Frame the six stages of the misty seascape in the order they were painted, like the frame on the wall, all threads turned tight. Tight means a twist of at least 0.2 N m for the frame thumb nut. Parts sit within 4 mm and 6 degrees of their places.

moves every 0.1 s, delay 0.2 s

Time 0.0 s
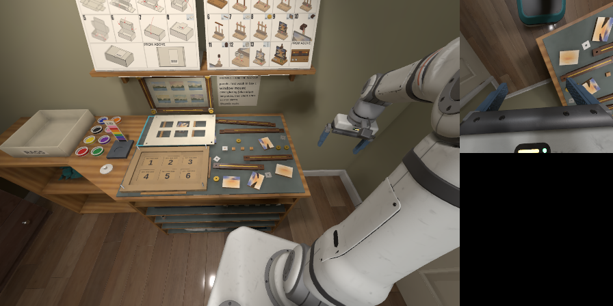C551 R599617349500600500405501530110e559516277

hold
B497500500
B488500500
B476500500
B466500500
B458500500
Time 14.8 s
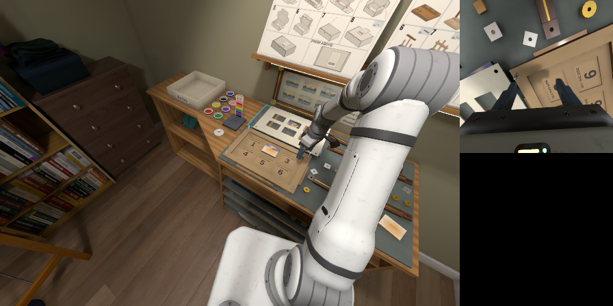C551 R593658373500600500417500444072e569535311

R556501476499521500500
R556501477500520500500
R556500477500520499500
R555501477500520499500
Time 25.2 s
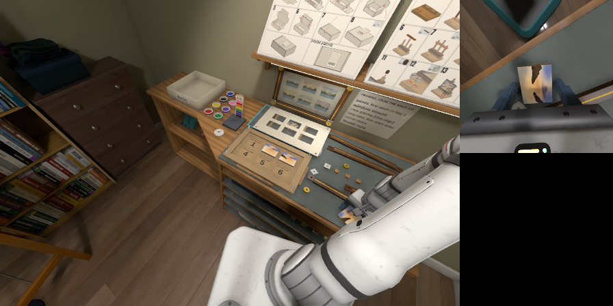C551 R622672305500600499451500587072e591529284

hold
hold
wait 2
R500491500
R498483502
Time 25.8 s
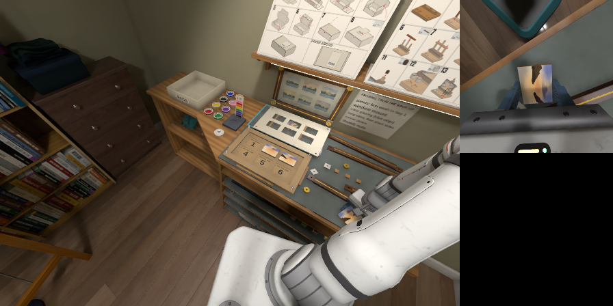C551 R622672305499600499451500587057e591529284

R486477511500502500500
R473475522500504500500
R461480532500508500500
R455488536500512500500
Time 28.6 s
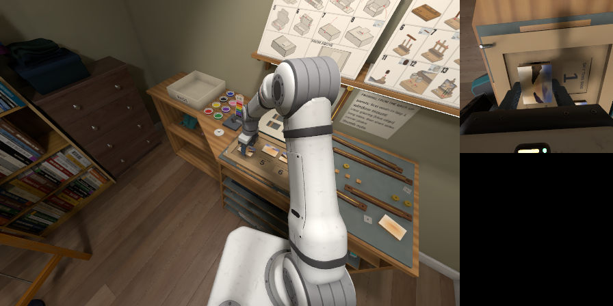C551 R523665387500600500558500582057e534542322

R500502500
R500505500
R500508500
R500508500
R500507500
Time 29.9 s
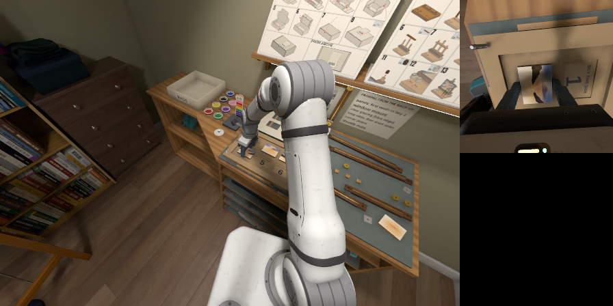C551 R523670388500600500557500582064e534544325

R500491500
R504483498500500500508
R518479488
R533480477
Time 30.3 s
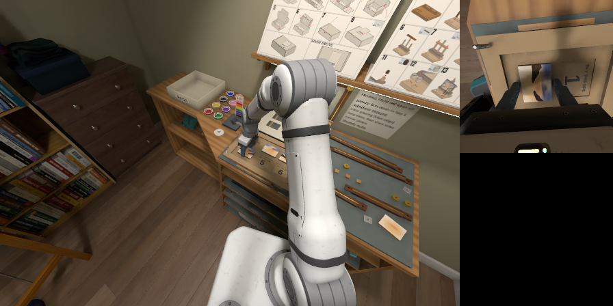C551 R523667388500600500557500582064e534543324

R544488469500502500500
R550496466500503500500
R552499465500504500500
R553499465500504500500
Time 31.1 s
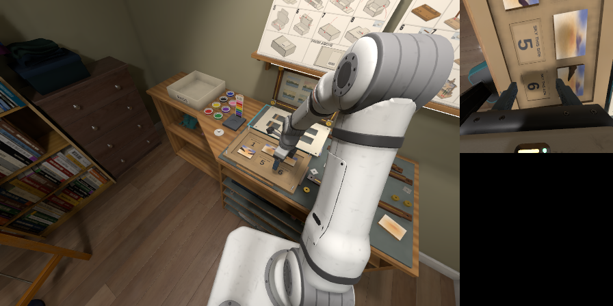C551 R561660361500600500564500577072e552528307

R553499465500504499500
R552499464500504499500
R553499465499505499500
R553500466499505499500
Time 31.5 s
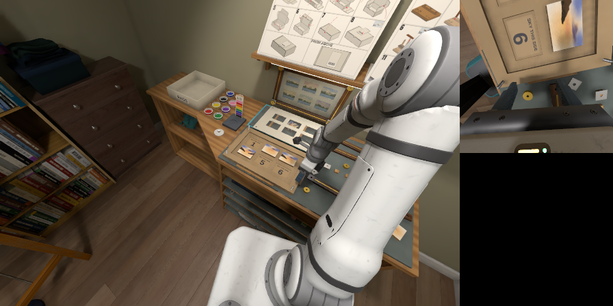C551 R584660345499600500569500573072e563525298

R553500465499504499500
R553499464500504499500
R554499464500504499500
R554500465499505499500
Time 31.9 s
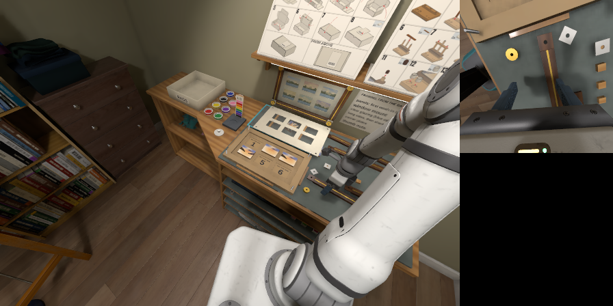C551 R607660330499600500574500568072e574524290

R553500465499505499500
R553499465499504500500
R554499465499504500500
R554500465499504499500
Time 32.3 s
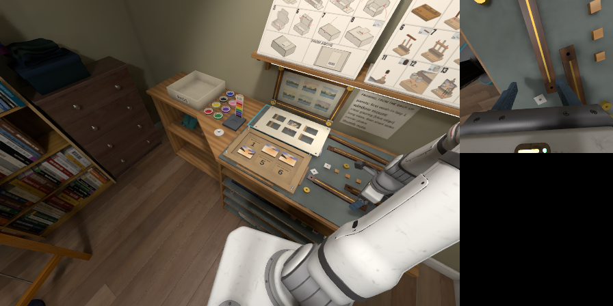C551 R630660314500600500578500562072e585525283

R552500466500503499500
R547502469
R532509480
R515514492
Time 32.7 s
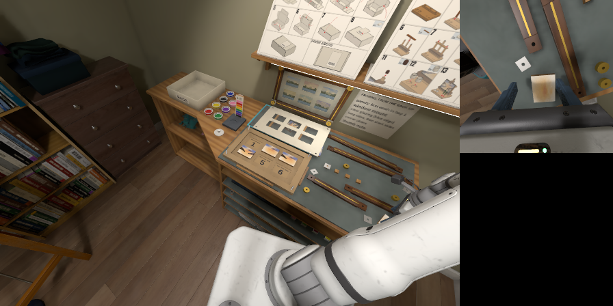C551 R652659299499600500581500558072e596529276

R504510499499500499500
hold
R500500500
hold
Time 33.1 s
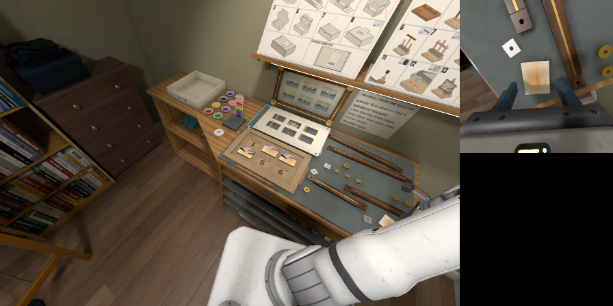C551 R658664295500600499581500558072e603533274

R500501500
R500505500
R500510500
R500514500
R500515500
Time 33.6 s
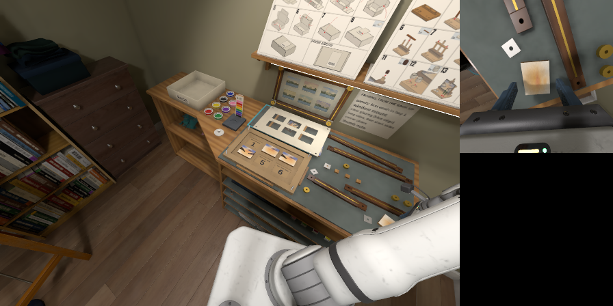C551 R658665295500600499581500558072e604534275

R500513500
R500509500
R500505500
hold
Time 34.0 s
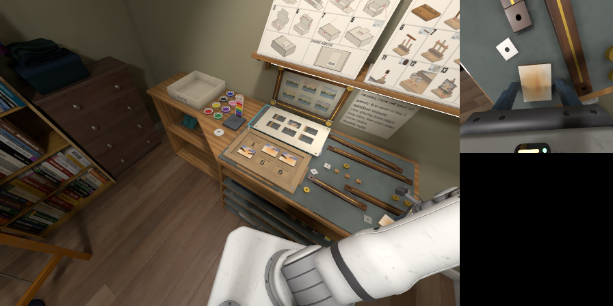C551 R658671295500600499581500558072e607537276

hold
R500500500500500500477
hold
hold
hold
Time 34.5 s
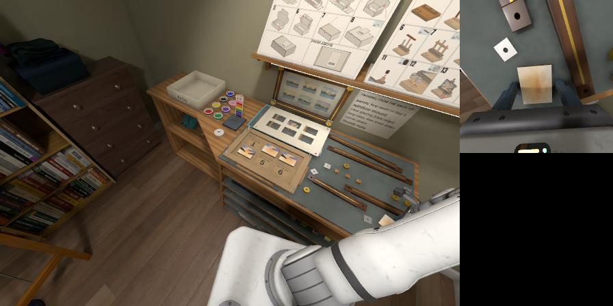C551 R658672295500600499581500558072e608537277

hold
hold
hold
hold
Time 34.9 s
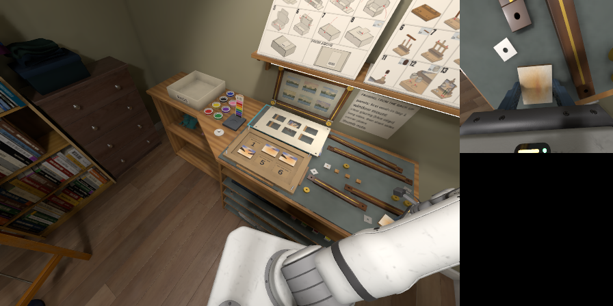C551 R658672295500600499581500558057e608538277

R500490500500500500490
R497481502
R483478514
R469481527
R459488536500498500500
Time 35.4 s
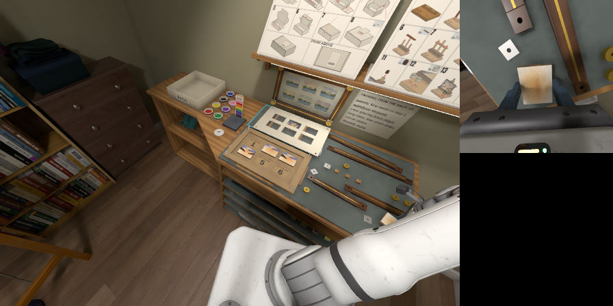C551 R657667296500600500581500558057e606535276

R454495540501497500500
R452499541501497501500
R452499542500496501500
R452499542500495501500
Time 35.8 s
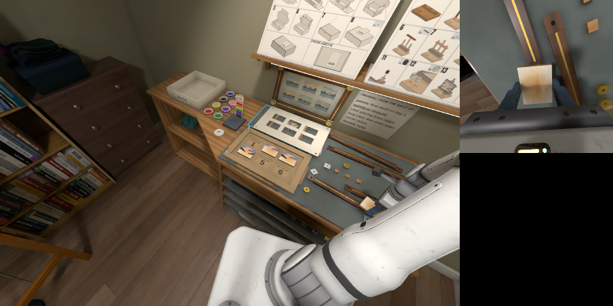C551 R639663312501600500580500560057e594529282

R452499542500495500500
R452499542501496500500
R452499542501496501500
R452499542500495501500
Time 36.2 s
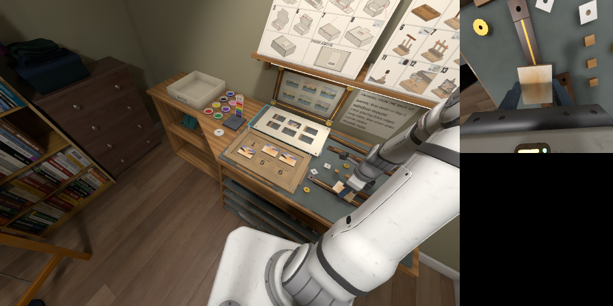C551 R618662330501600499575500566057e583527291

R451500543500495501500
R451500543501496501500
R452499543501496501500
R452499542500495501500
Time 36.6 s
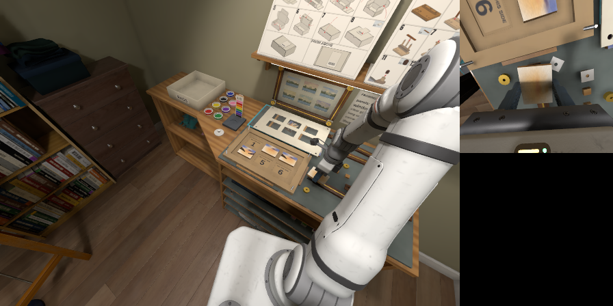C551 R597662349501600499571500571057e572528300

R452499542500495500500
R452499543501496500500
R452499543501496501500
R452500543500495501500
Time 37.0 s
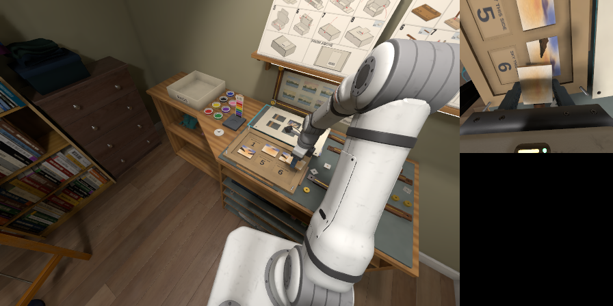C551 R576661367501600499566500575057e562531309

R452500542500495501500
R452499542501496500500
R452499542501497500500
R454500541500497501500
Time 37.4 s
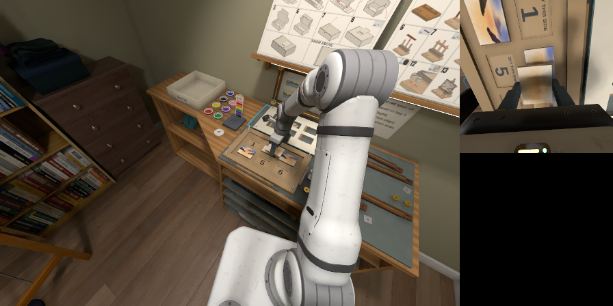C551 R555661386501600499561500580057e552537318

R458502537500498501500
R473508523
R488514510
R497510503
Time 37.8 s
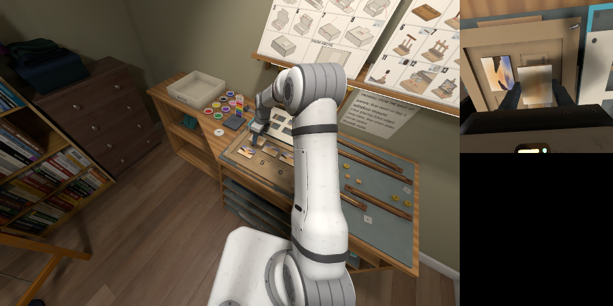C551 R536661402501600499558500582057e542546328

hold
hold
hold
hold
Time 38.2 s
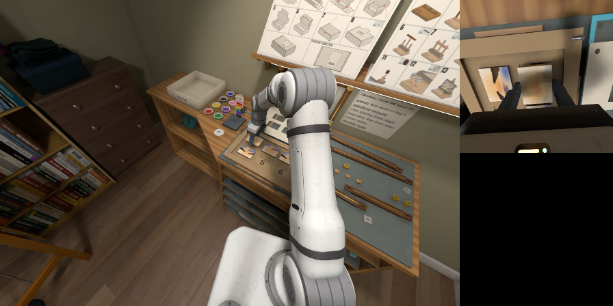C551 R534665404500600500558500582057e540550331

hold
R500503500
R500506500
R500508500
R500508499
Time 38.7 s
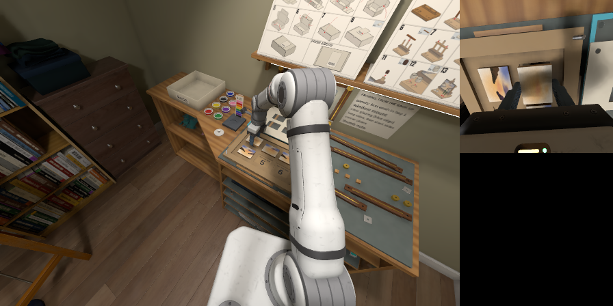C551 R534666404500600500558500582057e540550331

R500507499
R500506500
hold
hold
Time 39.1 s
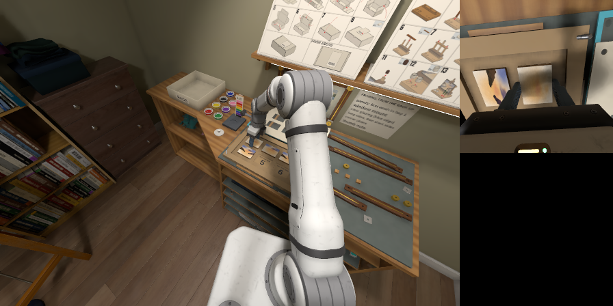C551 R534669404500600500558500582057e540552332

hold
R500500500500499500510
R500500500500499500507
hold
hold
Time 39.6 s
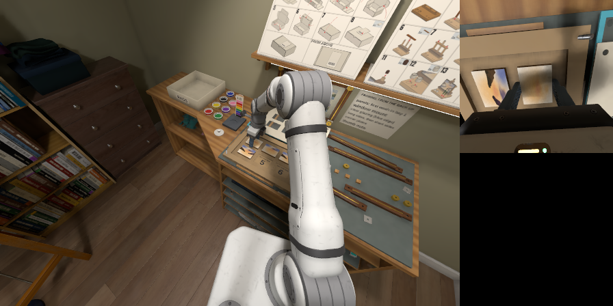C551 R534670404501600500557500582057e540552333

R500495500
R500487500
R508480500501492497460
R523479501502479491500
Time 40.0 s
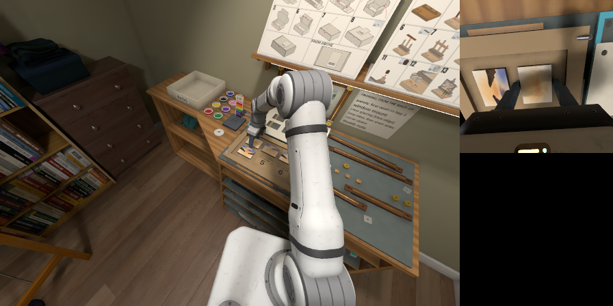C551 R534668404500600500557500582064e540552332

R535486502502466486500
R541495504501458483500
R540500505499454481500
R537500506497453481500
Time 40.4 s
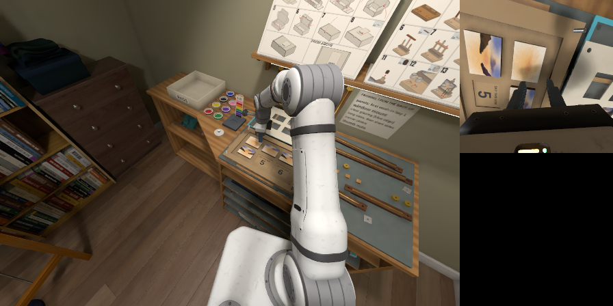C551 R546661405515599505522492597033e541547329

R533499507495453481500
R530498507494454481500
R525498507493454481500
R521497508491454481500
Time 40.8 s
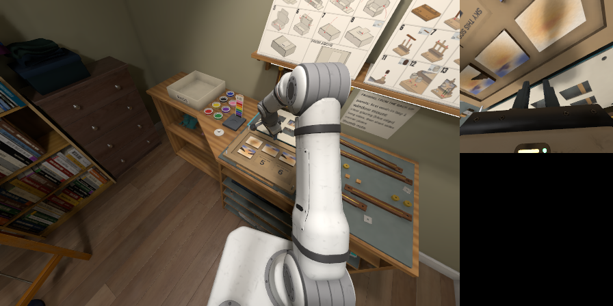C551 R561661407535592517452501588024e543546328

R517498508490455480500
R514499507489455480500
R510499505488455481500
R506499504488455481500
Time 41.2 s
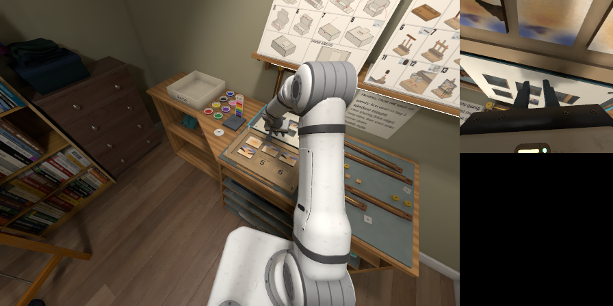C551 R570660411543584532412532535024e545545327

R503501503488456480500
R501502502487456480500
R499503501488461482500
R499503499491471487500
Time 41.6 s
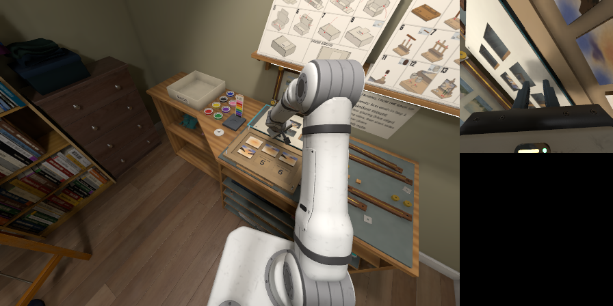C551 R573660413541579546425558467024e547544326

R498502499494482492500
hold
R500500500500499499500
hold
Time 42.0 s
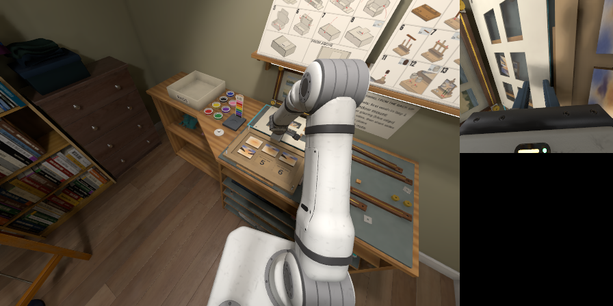C551 R572662413536578550455562436024e549543325

R500500500500500500500
R500499500
hold
hold
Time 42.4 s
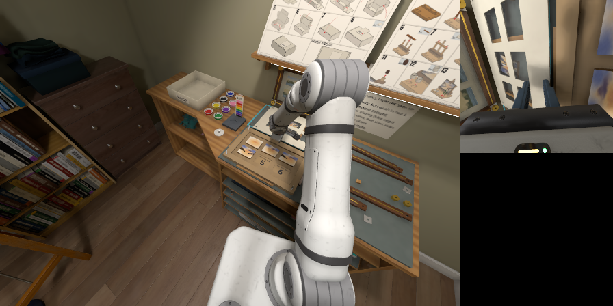C551 R572662413536578551455562436024e549543325

R499503498
R498507497
R498508497
R499506498
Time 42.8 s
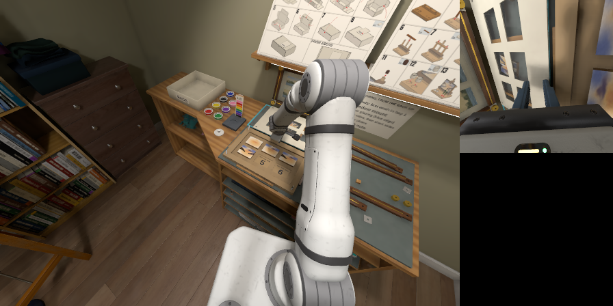C551 R572662412536578551455562436024e549543325

R500504500
R500503500
hold
R501501500
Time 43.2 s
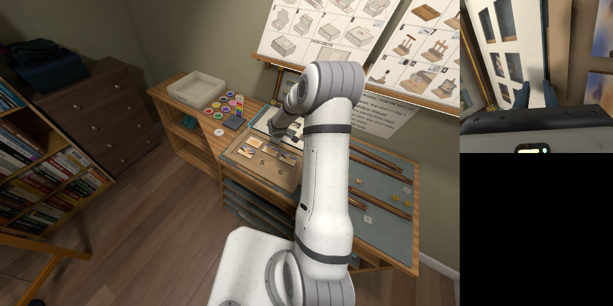C551 R572665412536578551455562436024e548545327

R502500502
R503500505
R505501507
R506501508
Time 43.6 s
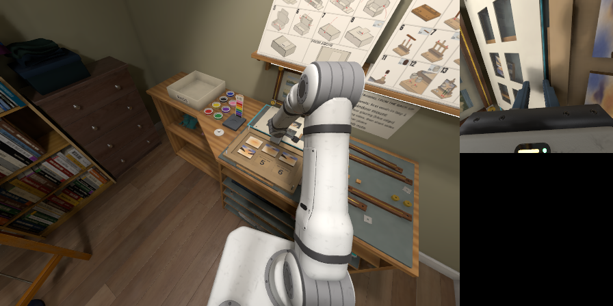C551 R572665412536578551455562436024e549545327

R507501509
R508500511
R508500510
R507501510
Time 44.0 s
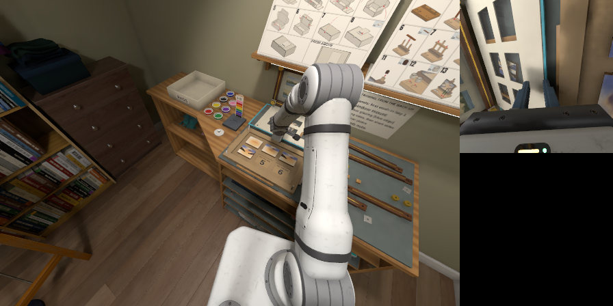C551 R574665416536578551455562436024e550547328

R505501508
R504500506
R501498502501500499500
R498496499502500498500
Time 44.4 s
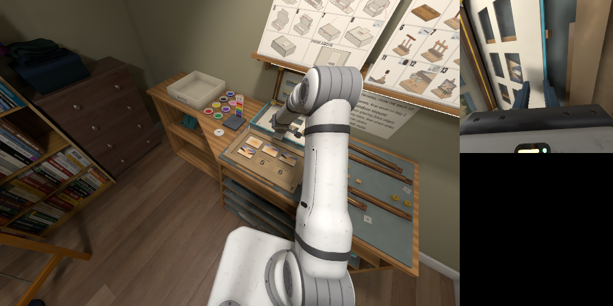C551 R577665419536578550455562436024e552548330

R492495501503500498500
R488495505504500498500
R485497508505500497500
R485498508505501497500
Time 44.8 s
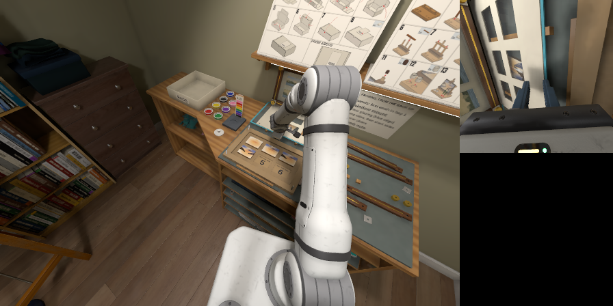C551 R575664420538576553457565438024e550548330

R486497508504500497500
R490497507503500498500
R494499503502500499500
hold
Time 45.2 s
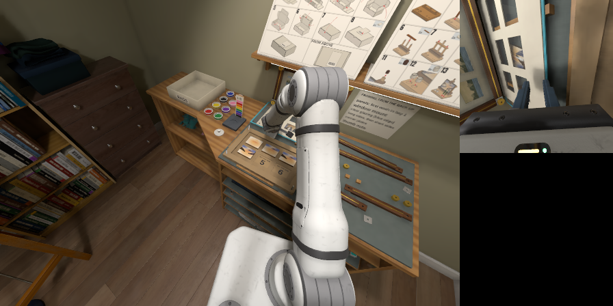C551 R569662424541570558459571443024e546549331

R500500500
hold
R500501500
R500505499
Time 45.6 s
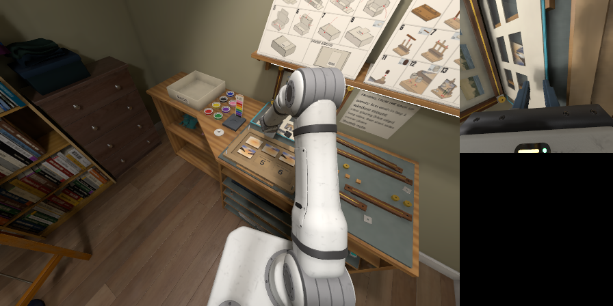C551 R568662424542569559460572444024e545550331

R500508499
R500510499
R500509500
R500507500
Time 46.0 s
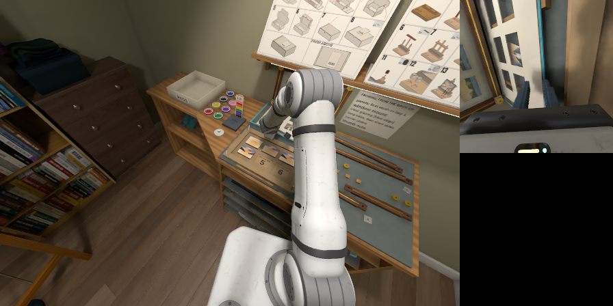C551 R568665424542569559460572444024e545551332

R500505500
R501503501499500500500
R503500503
R504499506
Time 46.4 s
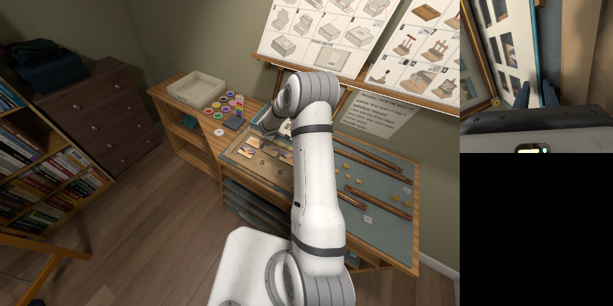C551 R568668424542569559460572443024e544553333

R505499507
R504500506
R504499504501500499500
R502494503505500496500
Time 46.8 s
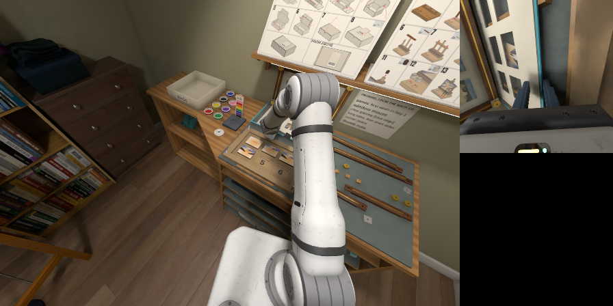C551 R570668426542570558460571443024e545554334

R501489502509500494500
R500487501512500492500
R501486501514500490500
R501484502515500489500
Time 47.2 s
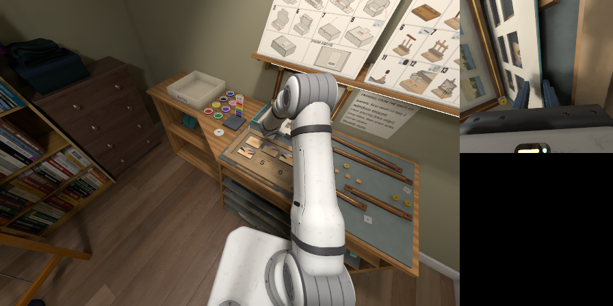C551 R570665428546562564464579450024e545554335

R501483503515500490500
R503485504512500492500
R505488506509500494500
R506494507505500496500
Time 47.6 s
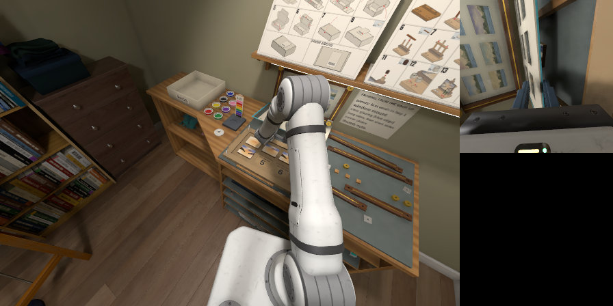C551 R570658428553539575477592469024e542556336

R506499507502500499476
R504500506500500500500
R502498503
hold
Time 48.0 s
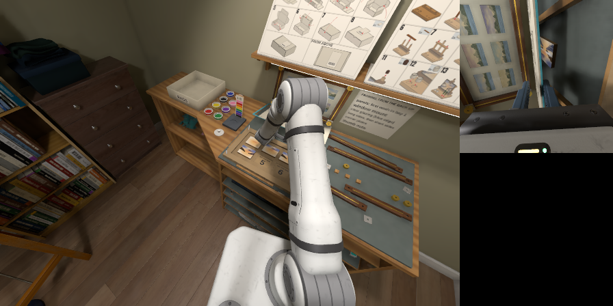C551 R573656431555532578481595475021e542558337

hold
hold
hold
hold
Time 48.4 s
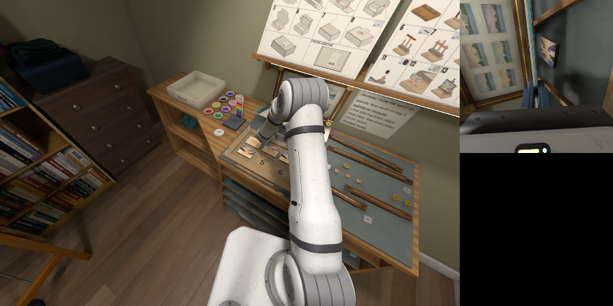C551 R573655432555531578482595475006e543558337

R500500499
R499497499501500500500
R499494498502500499500
R499491498503500498500
R499490498504500497500
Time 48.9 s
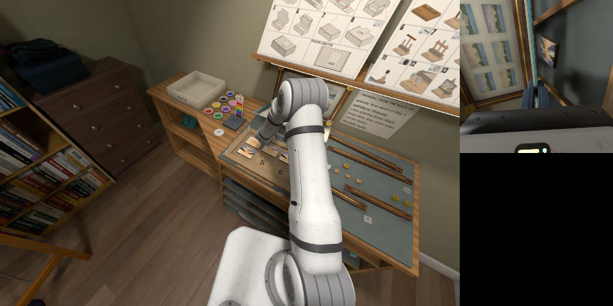C551 R573655432555531578482595475006e543558337

hold
hold
hold
hold
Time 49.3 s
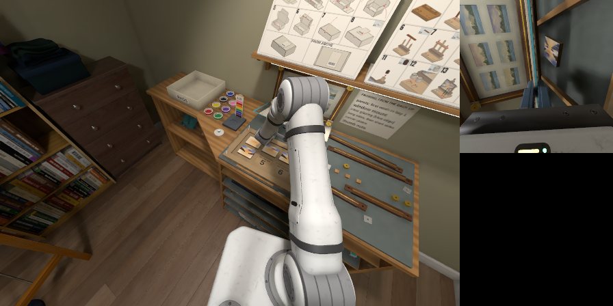C551 R572653431555528579483596477006e542557336

R496496493502500498500
R491494485503500497500
R485491476503500497500
R480490469504500497500
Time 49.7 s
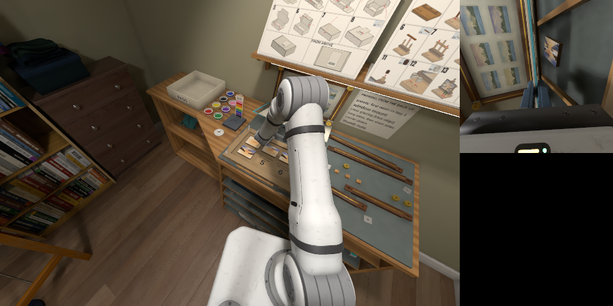C551 R571652429555527579484596478006e542557336

R478491464505500496500
R476492460506500495500
R473493455507500494500
R470492451509500493500
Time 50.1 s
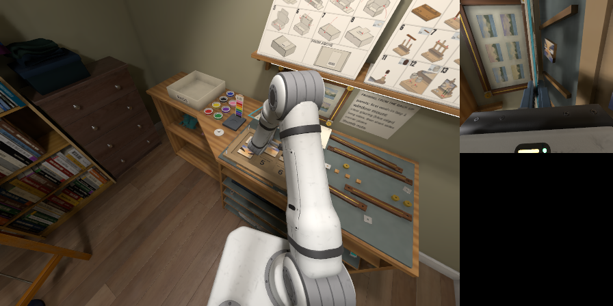C551 R562649415556522580487598483006e536552332

R469493449509499493500
R470495448508499494500
R471496448507499494500
R471497450507500495500
